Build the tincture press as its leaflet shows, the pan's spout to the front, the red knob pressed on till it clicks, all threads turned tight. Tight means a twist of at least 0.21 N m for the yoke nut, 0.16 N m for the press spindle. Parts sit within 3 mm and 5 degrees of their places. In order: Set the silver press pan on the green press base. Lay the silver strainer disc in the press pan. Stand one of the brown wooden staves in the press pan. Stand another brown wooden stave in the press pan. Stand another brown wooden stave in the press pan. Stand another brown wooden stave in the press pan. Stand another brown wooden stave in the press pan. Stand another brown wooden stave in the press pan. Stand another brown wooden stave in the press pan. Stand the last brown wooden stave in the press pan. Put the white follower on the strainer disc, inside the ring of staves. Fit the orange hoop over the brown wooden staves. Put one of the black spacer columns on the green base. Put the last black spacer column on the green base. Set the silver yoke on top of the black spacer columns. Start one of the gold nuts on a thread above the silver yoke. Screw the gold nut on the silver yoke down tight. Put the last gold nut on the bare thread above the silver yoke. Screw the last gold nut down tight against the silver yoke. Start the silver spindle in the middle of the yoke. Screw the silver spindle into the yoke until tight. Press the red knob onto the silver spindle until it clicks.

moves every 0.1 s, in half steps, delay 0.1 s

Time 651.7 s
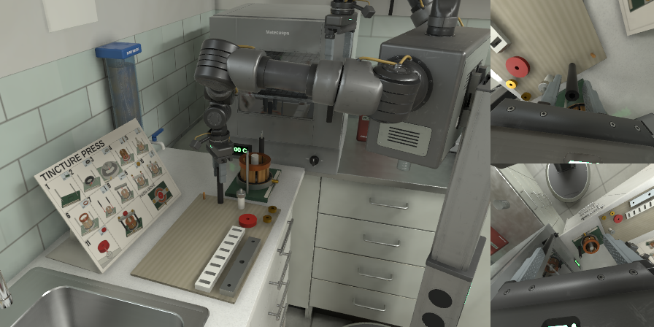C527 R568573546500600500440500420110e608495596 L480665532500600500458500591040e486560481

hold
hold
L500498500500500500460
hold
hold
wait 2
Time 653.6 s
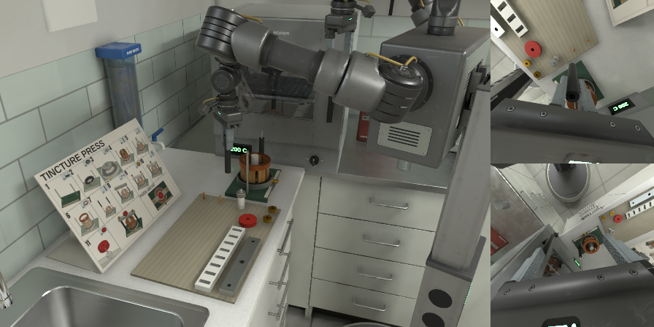C527 R568573546500600500440500420110e608495597 L488636536499600500456499590019e488543479

L544412522499498498500
L549434523499498498500
L549460525499496498500
L542488523
L530502519500498500500
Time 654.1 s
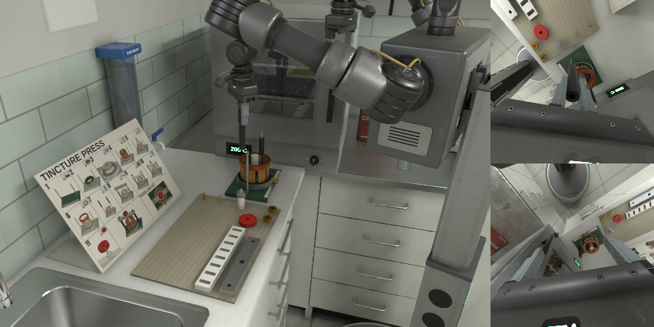C527 R568573546500600500440500420110e608495597 L499619542500600500454500589019e494531483

L517506511
hold
hold
hold
hold
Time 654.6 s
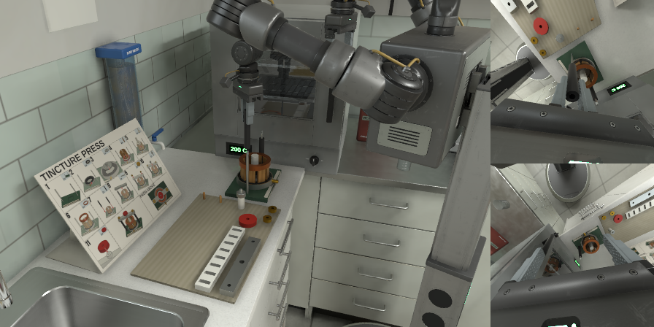C527 R568573546500600500440500420110e608495597 L502620544500600500453500588019e495531485

L503510501
L503518501
L502524499
L500520500
hold
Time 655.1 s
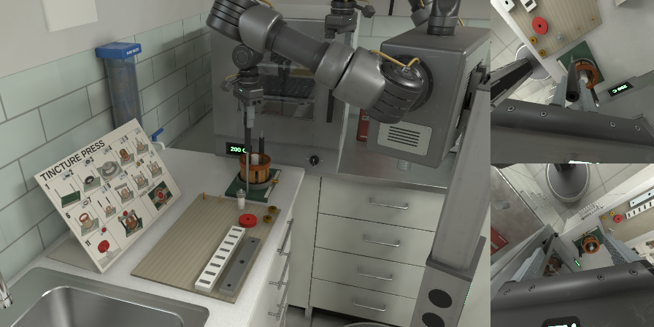C527 R568573546500600500440500420110e608495597 L502624544500600500453500588019e494533486

L502504499
hold
hold
hold
L500520500
L500544500
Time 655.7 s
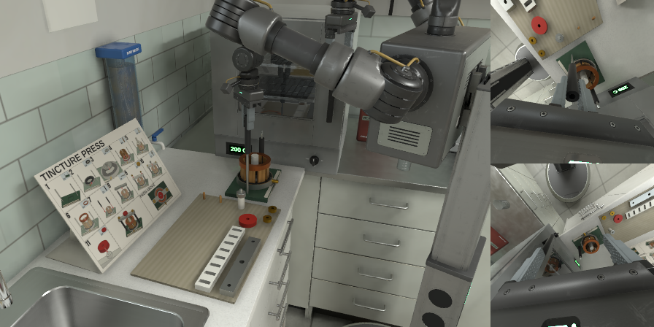C527 R568573546500600500440500420110e608495597 L503625544500600500453500588019e494535486

L500572500
L499604498e485566516
L496614499e488570519
L498602501
L502590499
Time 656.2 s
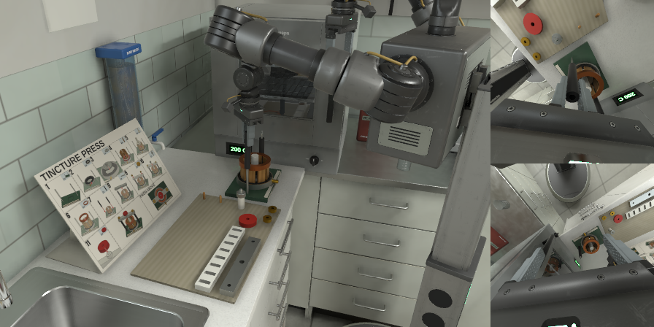C527 R568573546500600500440500420110e608495597 L502641544500600500453500588019e491545489

L504574499
L502560499
L500546500
L500536500
L500526500
